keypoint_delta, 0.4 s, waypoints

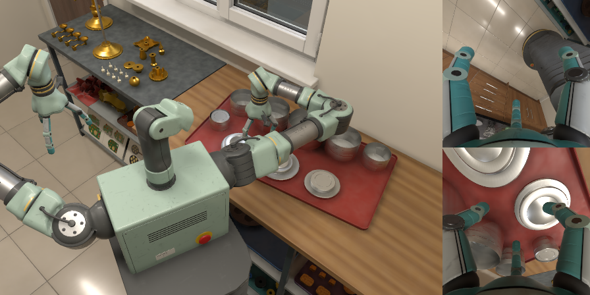R 135 1029 1057, 0 100 1, -97 0 25, 100, tips 0 -58 146, 50 29 147, -50 29 147. L -480 802 826, 0 100 0, 90 0 44, 142, tips 0 82 147, 71 -41 147, -71 -41 147. Base. Camera 1919, 0 73 68, 100 0 0

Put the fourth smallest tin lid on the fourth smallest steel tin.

R621503396495499500504500498t500500500i499500500m500500500 L500500500500500499500500499 B500500500
